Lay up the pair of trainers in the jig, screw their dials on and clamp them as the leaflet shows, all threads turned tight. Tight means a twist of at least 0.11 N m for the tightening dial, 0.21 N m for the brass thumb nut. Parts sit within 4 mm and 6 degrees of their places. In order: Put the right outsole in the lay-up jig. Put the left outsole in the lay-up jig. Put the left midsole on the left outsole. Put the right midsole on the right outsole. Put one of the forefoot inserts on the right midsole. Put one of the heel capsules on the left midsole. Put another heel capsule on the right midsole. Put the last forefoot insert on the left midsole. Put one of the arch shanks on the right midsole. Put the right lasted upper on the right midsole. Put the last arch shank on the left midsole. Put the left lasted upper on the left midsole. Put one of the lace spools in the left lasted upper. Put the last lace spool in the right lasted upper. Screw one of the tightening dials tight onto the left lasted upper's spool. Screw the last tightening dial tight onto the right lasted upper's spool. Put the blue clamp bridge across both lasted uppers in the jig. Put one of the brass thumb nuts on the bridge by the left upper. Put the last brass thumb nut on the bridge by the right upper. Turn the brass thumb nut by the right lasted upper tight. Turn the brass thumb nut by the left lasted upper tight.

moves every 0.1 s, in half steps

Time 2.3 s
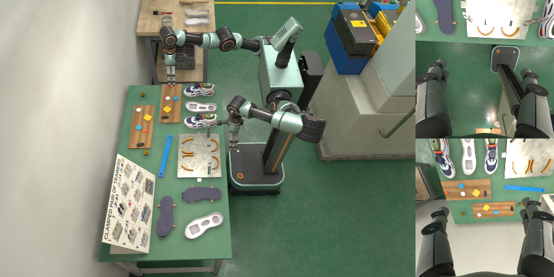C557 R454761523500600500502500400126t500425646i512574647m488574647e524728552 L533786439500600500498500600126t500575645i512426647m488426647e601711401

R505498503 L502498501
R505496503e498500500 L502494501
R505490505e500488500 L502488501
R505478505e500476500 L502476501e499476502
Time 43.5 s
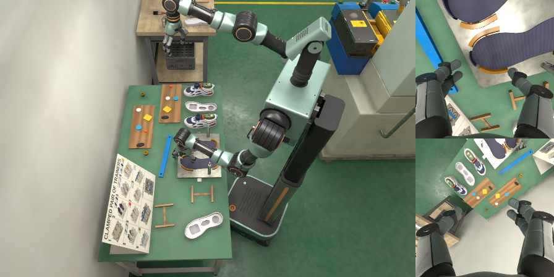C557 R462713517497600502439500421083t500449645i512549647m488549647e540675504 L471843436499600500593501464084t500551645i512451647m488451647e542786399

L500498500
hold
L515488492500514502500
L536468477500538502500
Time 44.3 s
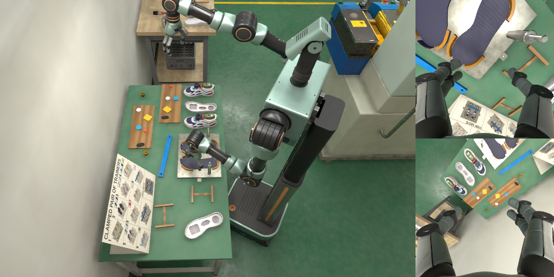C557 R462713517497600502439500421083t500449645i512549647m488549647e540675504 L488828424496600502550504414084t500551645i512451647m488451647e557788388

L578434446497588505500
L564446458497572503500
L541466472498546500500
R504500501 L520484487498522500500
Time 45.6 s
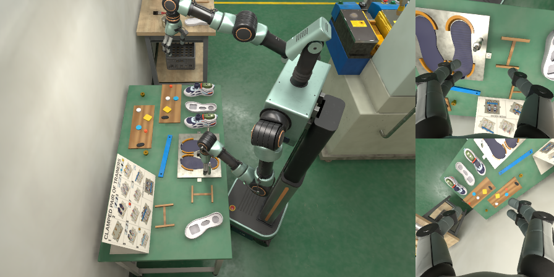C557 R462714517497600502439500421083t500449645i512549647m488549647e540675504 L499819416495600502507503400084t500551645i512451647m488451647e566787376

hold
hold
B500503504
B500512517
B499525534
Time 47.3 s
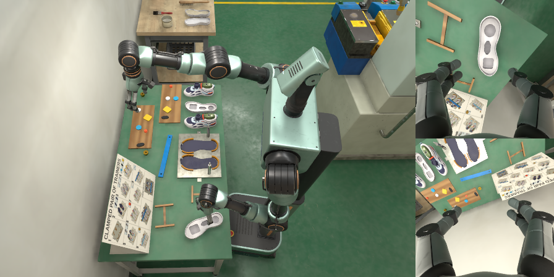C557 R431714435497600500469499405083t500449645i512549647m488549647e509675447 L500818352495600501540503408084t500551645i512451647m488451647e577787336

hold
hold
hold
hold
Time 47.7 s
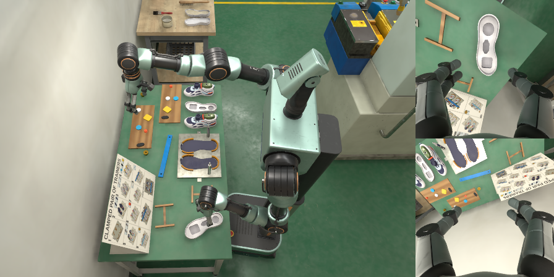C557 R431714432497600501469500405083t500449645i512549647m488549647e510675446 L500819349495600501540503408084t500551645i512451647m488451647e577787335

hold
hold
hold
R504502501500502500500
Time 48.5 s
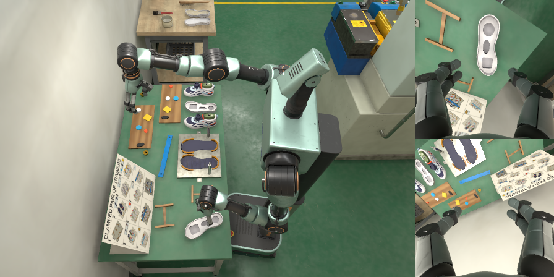C557 R430718435499600499462498408083t500449645i512549647m488549647e508678449 L500819350495600501540503408084t500551645i512451647m488451647e577787335

R490552537492530494500e483540525
R491564541492534494500e482534529
R493572547492540492500e487542532
R496584552491544490500e480564538
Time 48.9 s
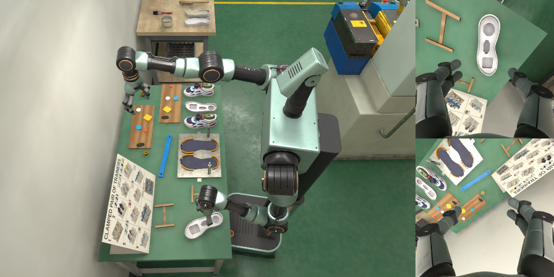C557 R427731443503600493440496420083t500449645i512549647m488549647e504686454 L500819350495600501540503408084t500551645i512451647m488451647e577787335

R499594562491550488500e481572542
R504604567492554485500e488576544
R509614572494556485500e488582546
R516620576498560484500e497586546 Le496502501
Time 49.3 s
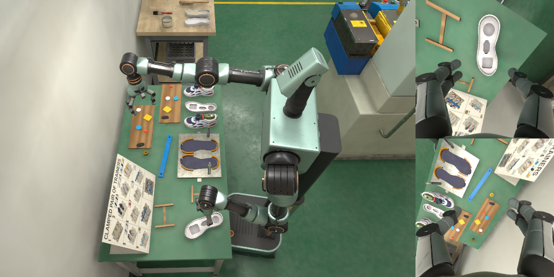C557 R427749454509599486417499444083t500449645i512549647m488549647e501702463 L500819350495600501540503408084t500551645i512451647m488451647e577787335

R527626580500564482500e501588547
R539632583501566479500
R550638589505568478500
R561640592509570477500
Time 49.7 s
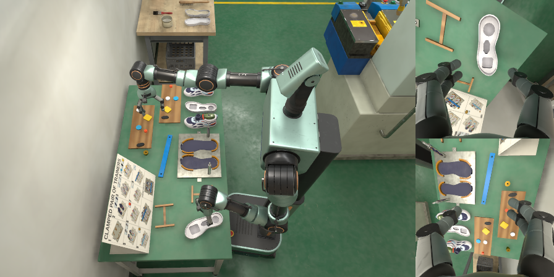C557 R432777471515597481402513487083t500449645i512549647m488549647e503721473 L500819350495600501540503408084t500551645i512451647m488451647e577787335

R573636598509570477500
R574620603508566482500
R576602609509562487500
R570578613511562495500
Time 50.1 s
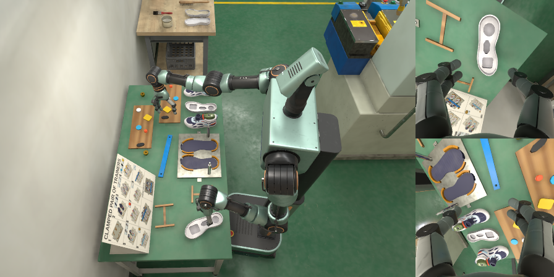C557 R447806495519596478413527541083t500449645i512549647m488549647e512741485 L500819350495600501540503408084t500551645i512451647m488451647e577787335

R571564615514566499500
R569546609515566501500
R575540605515564501500
R572526596515558501500
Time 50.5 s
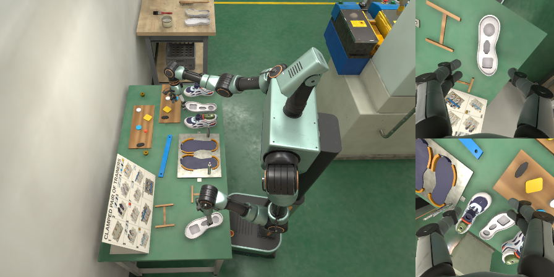C557 R461818519509598481442521579083t500449645i512549647m488549647e529757498 L500818350495600501540503408084t500551645i512451647m488451647e577787335

R572518586515552501500
R572510575515548503500
R568502562513542503500
R564496551513536501500
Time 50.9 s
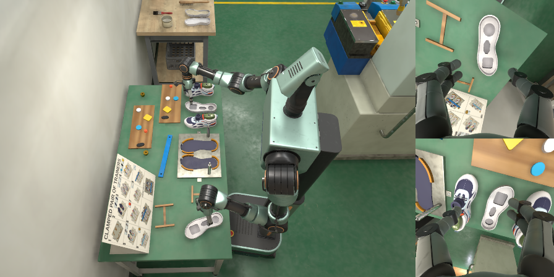C557 R475821536503599489473512596083t500449645i512549647m488549647e546763508 L500819350495600501540503408084t500551645i512451647m488451647e577787335

R560492543513532501500
R551490531510528500500
R547490524508524500500
R539490515506520501500
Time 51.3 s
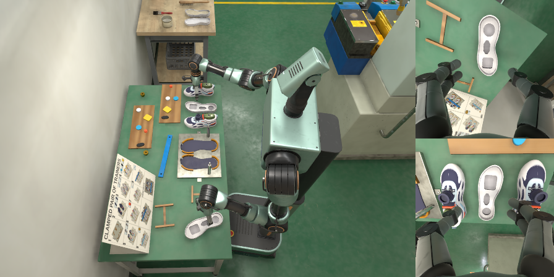C557 R486820544501600496493504600083t500449645i512549647m488549647e559764515 L500818350495600501540503408084t500551645i512451647m488451647e576787335

R533490510504516501500
R526490506504512501500
R521490503504508499500
R515492501502506500500
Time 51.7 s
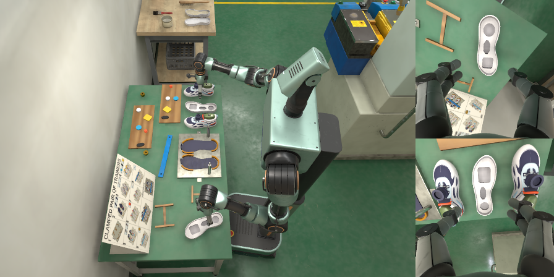C557 R492818546500600500503500600083t500449645i512549647m488549647e567763519 L500818350495600501540503408084t500551645i512451647m488451647e576787335

R508494500
R506498499
hold
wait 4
R503496495
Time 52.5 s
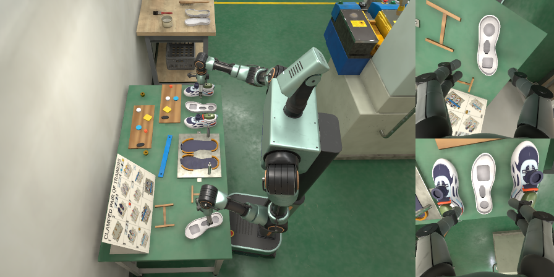C557 R493818546500600500504500600083t500449645i512549647m488549647e568762520 L500818350495600501540503408084t500551645i512451647m488451647e576787335

R503494495
hold
hold
hold
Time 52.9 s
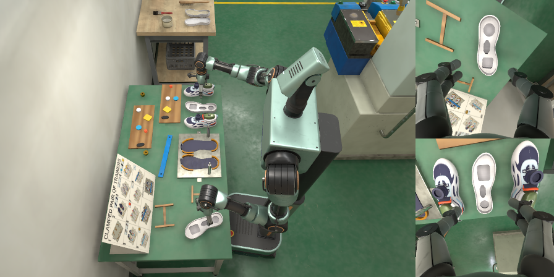C557 R493818546500600500504500600083t500449645i512549647m488549647e568762520 L500818350495600501540503408084t500551645i512451647m488451647e576787335

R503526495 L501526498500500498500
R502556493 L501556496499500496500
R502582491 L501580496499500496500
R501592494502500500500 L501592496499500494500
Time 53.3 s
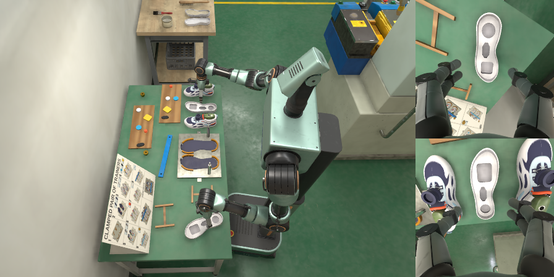C557 R493830545500600499504501600083t500449645i512549647m488549647e567766516 L500831350498600500540501408084t500551645i512451647m488451647e578787336

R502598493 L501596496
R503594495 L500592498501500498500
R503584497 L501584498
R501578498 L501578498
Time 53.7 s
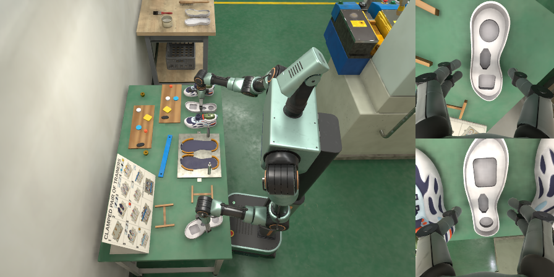C557 R493850544501600500504500600083t500449645i512549647m488549647e562770509 L500850350500600500540500408084t500551645i512451647m488451647e578787337

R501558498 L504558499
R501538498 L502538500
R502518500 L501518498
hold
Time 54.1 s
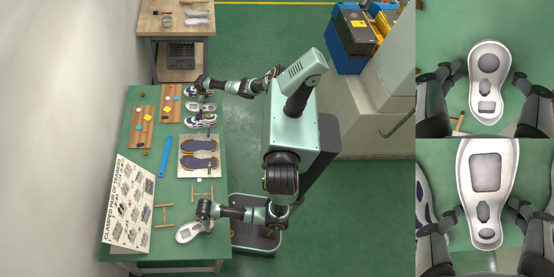C557 R493858544501600500504500600083t500449645i512549647m488549647e557770506 L500857350500600500540500408084t500551645i512451647m488451647e578787338

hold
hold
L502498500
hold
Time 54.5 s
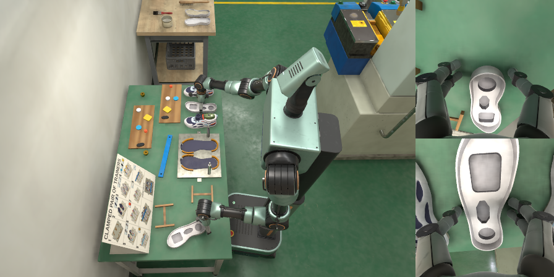C557 R493858544500600500504500600083t500449645i512549647m488549647e557771506 L500857350500600500540500408084t500551645i512451647m488451647e578787338

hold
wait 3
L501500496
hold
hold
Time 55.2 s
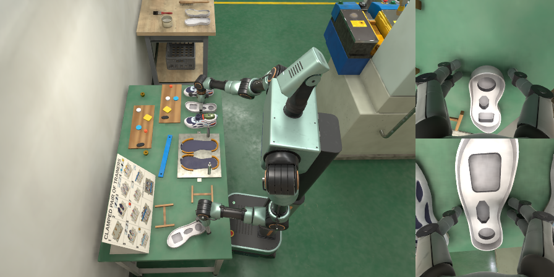C557 R493858544500600500504500600083t500449645i512549647m488549647e557771506 L500857350500600500540500408084t500551645i512451647m488451647e578787337

hold
R501464498 L501464498
R501430498 L501432498
R504418499 L502420500
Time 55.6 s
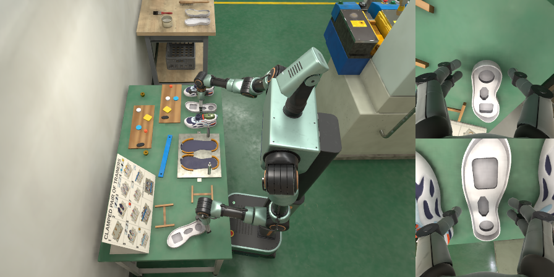C557 R493849544500600501504499600083t500449645i512549647m488549647e561770508 L499849349500600500540500408084t500551645i512451647m488451647e578787337

R504426499 L504428499
R501456498 L501456498
L500482498
R501498498
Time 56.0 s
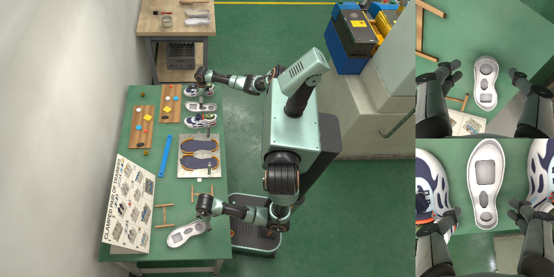C557 R493841544500600500505500600083t500449645i512549647m488549647e564769511 L500841350500600500540501408084t500551645i512451647m488451647e578787336

hold
hold
hold
hold
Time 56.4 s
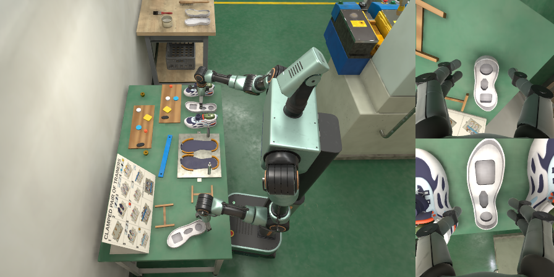C557 R493841544500600500505500600083t500449645i512549647m488549647e564769511 L500841350500600500540500408084t500551645i512451647m488451647e578787336

R502498500 L476500485
R500500500 L448500473500498500500
L422500459500496500500
L413500455
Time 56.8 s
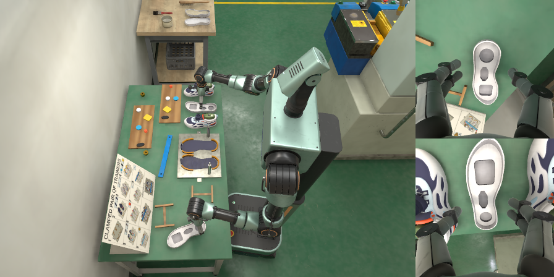C557 R493842544500600500505500600083t500449645i512549647m488549647e564769511 L488841344500600500542500409084t500551645i512451647m488451647e569787331

L422498459500498500500
L445498470500498500500
L473498484
hold
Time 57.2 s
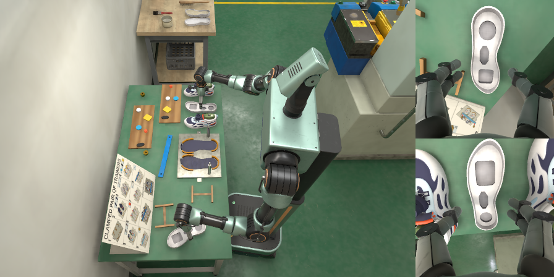C557 R493841544500600500504500600083t500449645i512549647m488549647e564769511 L478841339501600500543500410084t500551645i512451647m488451647e556786326

L502496500
hold
hold
hold
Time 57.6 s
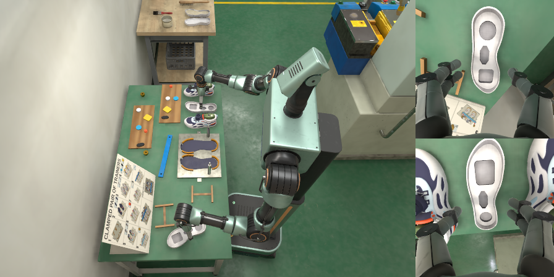C557 R493842544500600500505500600083t500449645i512549647m488549647e564769511 L478841339500600500543500409084t500551645i512451647m488451647e556786326

hold
R501520498 L502524500
R500546498500502502500 L500548502
R500560498 L500562502
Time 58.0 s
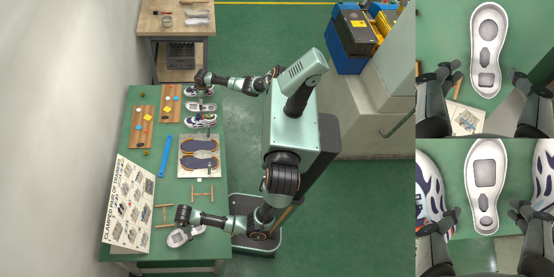C557 R493848544500600500505500600083t500449645i512549647m488549647e562770509 L478848339500600500543500410084t500551645i512451647m488451647e556786327

R500560498 L500562500500500502500
R500550500 L502550500
R500532500 L501532498
R502514500 L502516500
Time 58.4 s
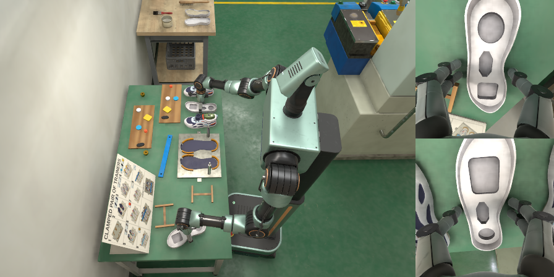C557 R492857545500600500505500600083t500449645i512549647m488549647e557770506 L477857339500600500543500410084t500551645i512451647m488451647e556787330

R503504497
L504498499
hold
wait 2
Rt500507500i500496500m500496500 Lt500493500i500504500m500504500
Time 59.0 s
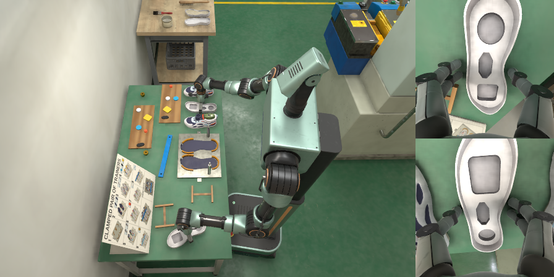C557 R493858544500600500505500600083t500449645i512549647m488549647e556770506 L478858339500600500543500410084t500551645i512451647m488451647e556787330

hold
Ri500496500m500496500 Li500504500m500504500
Rt500502500i500496500m500496500 Lt500498500i500504500m500504500
Ri500496500m500496500 Li500504500m500504500
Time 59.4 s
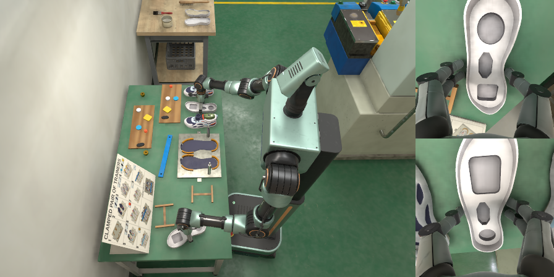C557 R493858544500600500505500600072t500455645i512544647m488544647e557770506 L478858339500600500543500410073t500545645i512455647m488455647e556787330

Rt500501500i500495500m500495500 Lt500504500i500505500m500505500
Rt500504500i500495500m500495500 Li500505500m500505500
Rt500505500i500500499m500495500 Li500505500m500505500
Rt500499500i500501500m500495500 Li500505500m500505500
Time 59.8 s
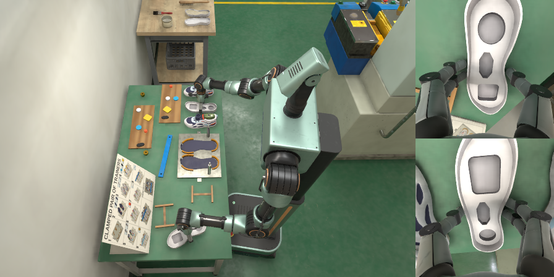C557 R493858544500600500505500600067t500457646i512543647m488539647e557770506 L478858339500600500543500410071t500548646i512461647m488461647e556787330

Rt500499500m500495500 Li500505500m500505500
Rm500495500 Li500505500m500505500
Rm500495500 Li500505500m500505500
Rt500502500i500499500m500499500 Li500505500m500500499
